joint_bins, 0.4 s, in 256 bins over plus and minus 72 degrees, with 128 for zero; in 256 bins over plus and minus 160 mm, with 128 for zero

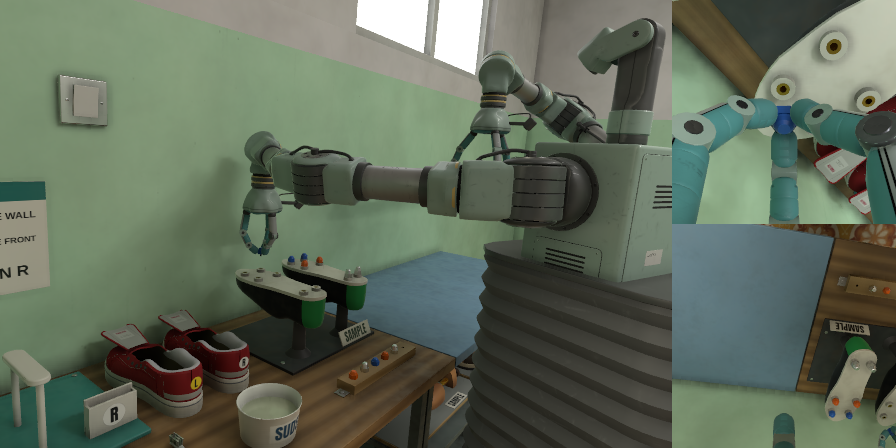R joints 116 21 -75 105 -109 135 131, 379 -59 444, 0 0 -100, 0 100 0, 142, tips 0 -82 147, 71 41 147, -71 41 147. L joints 87 39 -73 48 -145 123 157, 622 425 220, 0 0 -100, -97 -23 0, 12, tips 0 13 146, 12 -7 146, -13 -7 146. Torso joints 367. Base. Camera -408 834 483, 84 -51 -17, -50 -86 6

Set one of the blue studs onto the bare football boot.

128 128 128 128 128 128 128 255 128 128 128 128 128 128 128 128 128 127 128 129 128 128 127 131 0 128 128 128 128 128 128 128 128 128 128 128 128 128
